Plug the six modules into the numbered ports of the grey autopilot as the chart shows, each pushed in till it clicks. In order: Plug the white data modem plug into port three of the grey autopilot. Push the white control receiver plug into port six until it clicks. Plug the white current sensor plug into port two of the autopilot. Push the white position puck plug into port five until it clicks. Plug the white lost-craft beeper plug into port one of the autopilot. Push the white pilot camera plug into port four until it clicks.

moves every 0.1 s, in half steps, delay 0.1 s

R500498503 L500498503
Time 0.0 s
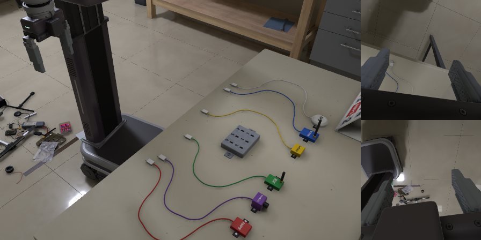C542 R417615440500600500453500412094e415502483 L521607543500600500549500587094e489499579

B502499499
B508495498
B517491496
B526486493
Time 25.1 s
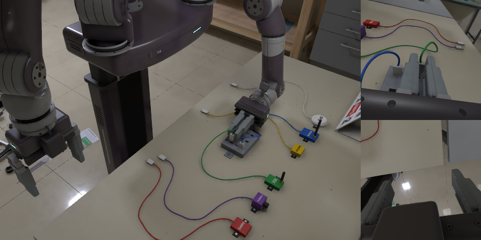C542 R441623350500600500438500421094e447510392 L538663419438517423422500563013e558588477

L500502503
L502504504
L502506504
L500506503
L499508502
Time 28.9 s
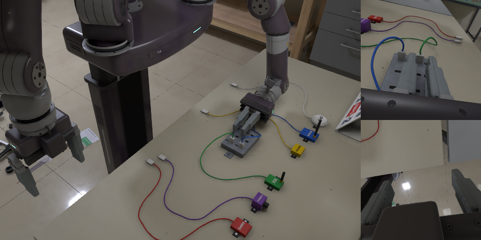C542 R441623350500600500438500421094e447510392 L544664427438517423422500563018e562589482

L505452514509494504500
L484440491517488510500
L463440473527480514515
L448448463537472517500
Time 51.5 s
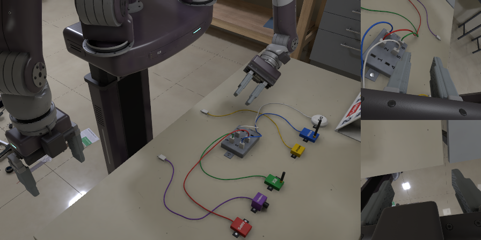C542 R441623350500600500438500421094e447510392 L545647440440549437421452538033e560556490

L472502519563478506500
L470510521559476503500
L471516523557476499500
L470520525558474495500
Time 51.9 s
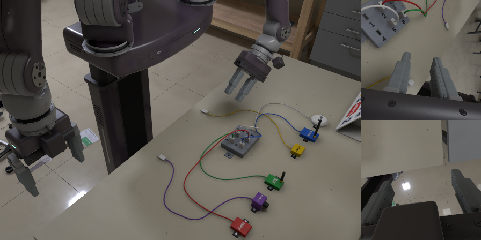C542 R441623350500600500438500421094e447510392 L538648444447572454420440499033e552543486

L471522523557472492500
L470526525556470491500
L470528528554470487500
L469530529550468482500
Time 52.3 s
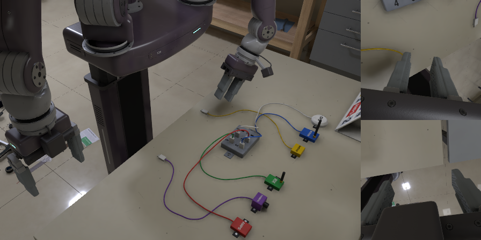C542 R441623350500600500438500421094e447510392 L532654449460589479422454458033e545536478

L469530529546466477500
L472530529541468478500
L477532525532472479500
L480532520524476480500
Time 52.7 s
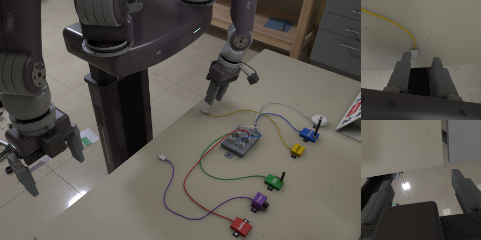C542 R441623350500600500438500421094e447510392 L525660455477597502430485430033e537535464

L486532517516482484500
L491526513510490490500
L495518506
L499510504
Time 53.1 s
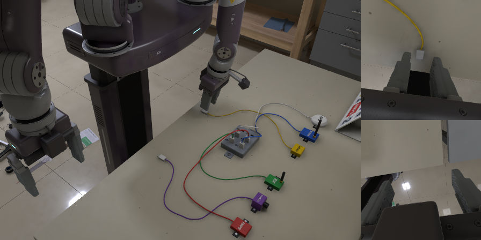C542 R441623350500600500438500421094e448510392 L523667458486598511438500422033e531540454

hold
hold
L500498500
hold
hold
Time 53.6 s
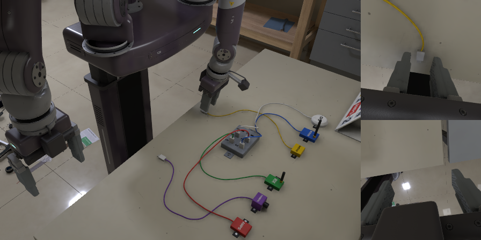C542 R441623350500600500438500421094e447510392 L523668458486598511438500422033e531542454

L500510503500496500496
L500520503500492500492
L501526506500492500500
L502528504498494499500
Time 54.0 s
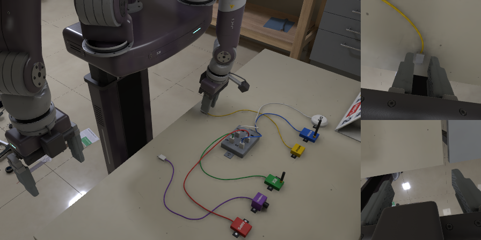C542 R441623350500600500438500421094e447510392 L523670458486598511440500420025e531544454

L500524503
L500516503500498500500
L500508503
L500502500
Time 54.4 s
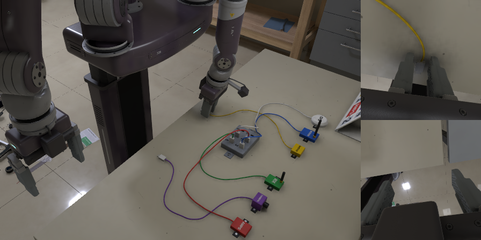C542 R441623350500600500438500421094e447510392 L523675458486598510442500418025e531549454

L500502500
hold
L500502500500500500476
hold
hold
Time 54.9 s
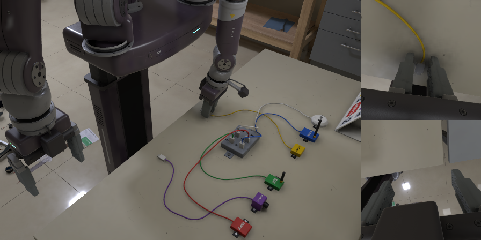C542 R441623350500600500438500421094e447510392 L523676458486598510443500418023e531549454

hold
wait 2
L500492503
L502482501499502502500
L504466498494506505500
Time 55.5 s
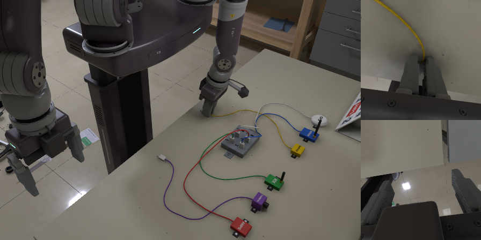C542 R441623350500600500438500421094e447510392 L523675458486598510443500418013e531549454

L510456493491510509500
L515454486485516514500
L518454478476522520500
Re500498500 L525452471466530523500e531474569
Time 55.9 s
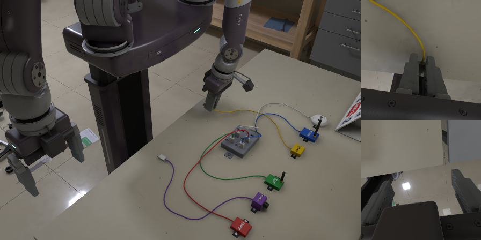C542 R441623350500600500438500421094e447510392 L525667455480598505437491423013e535541459

L531450468459534522500
L532452466454534519500
L530458465452534515500
L530466465449534513500
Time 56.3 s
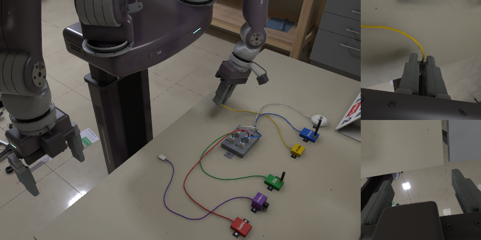C542 R441623350500600501438500421094e447510392 L531656448464592484425461447013e542537474

L531476468447534509500
L534482470445532505500
L533486472443530504500
L531490473443528501500
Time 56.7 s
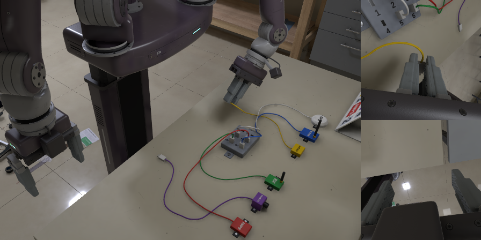C542 R441623350500600501438500421094e447510392 L538651441451578462419442487013e548542481

L529496474442528498500
L529500474440524494500
L530502475440522491500
L529506477439518488500
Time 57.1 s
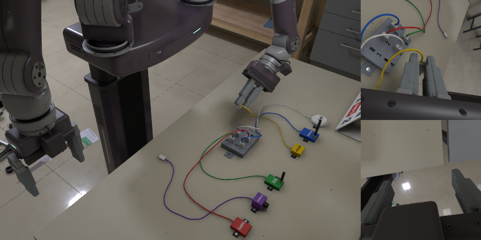C542 R441623350500600500438500421094e447510392 L544650434441558443420447528013e555554484

L528512478439516488500
L527516480442510488500
L524520483445506487500
L519528487453504486500
